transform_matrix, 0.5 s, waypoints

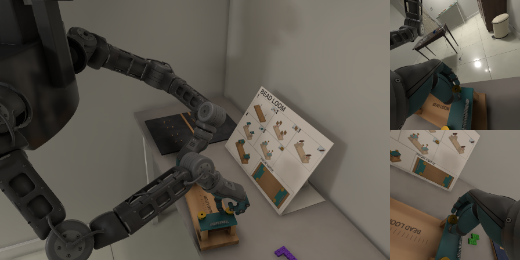R 600 -79 95, 0 0 -100, 97 26 1, 31, tips 15 23 124, 23 70 125, 7 69 125, -10 41 66. L 443 76 95, -1 1 -100, 57 82 0, 19, tips 15 -29 124, 24 -62 125, 5 -63 125, -10 -43 56. Base. Camera 586 -791 866, -11 82 -56, 99 14 0
right matrix: -0.256 0.967 0.005 0.600 0.967 0.256 0.003 -0.079 0.001 0.005 -1.000 0.095; gripper: 0.031; thumb: 0.015 0.023 0.124; index: 0.023 0.070 0.125; middle: 0.007 0.069 0.125; ring: -0.010 0.041 0.066
left matrix: -0.824 0.566 -0.005 0.443 0.566 0.824 0.008 0.076 0.009 0.003 -1.000 0.095; gripper: 0.019; thumb: 0.015 -0.029 0.124; index: 0.024 -0.062 0.125; middle: 0.005 -0.063 0.125; ring: -0.010 -0.043 0.056
base: 0.000 0.000 0.000

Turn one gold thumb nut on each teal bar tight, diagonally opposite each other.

right matrix: -0.256 0.967 0.005 0.600 0.967 0.256 0.003 -0.080 0.002 0.005 -1.000 0.095; gripper: 0.020; thumb: 0.015 0.026 0.124; index: 0.024 0.060 0.125; middle: 0.006 0.063 0.125
left matrix: -0.825 0.566 -0.005 0.443 0.566 0.825 0.008 0.076 0.009 0.004 -1.000 0.095; gripper: 0.004; thumb: 0.016 -0.039 0.121; index: 0.024 -0.059 0.124; middle: 0.005 -0.056 0.122
